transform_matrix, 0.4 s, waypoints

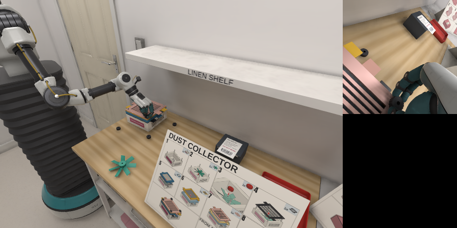R 405 -519 114, -1 0 -100, 41 -91 0, 16, tips 18 33 123, 23 63 124, 5 63 124, -10 42 56, -22 41 51. Base. Camera -14 -1216 647, 55 63 -55, 75 -66 -1
matrix: 0.910 0.414 -0.008 0.405 0.414 -0.910 -0.005 -0.519 -0.009 0.001 -1.000 0.114; gripper: 0.016; thumb: 0.018 0.033 0.123; index: 0.023 0.063 0.124; middle: 0.005 0.063 0.124; ring: -0.010 0.042 0.056; little: -0.022 0.041 0.051
base: 0.000 0.000 0.000

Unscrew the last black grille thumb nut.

matrix: 0.304 0.953 -0.005 0.403 0.953 -0.304 -0.001 -0.522 -0.002 -0.004 -1.000 0.115; gripper: 0.000; thumb: 0.019 0.068 0.105; index: 0.021 0.047 0.118; middle: 0.005 0.048 0.117; ring: -0.010 0.043 0.056; little: -0.021 0.041 0.051
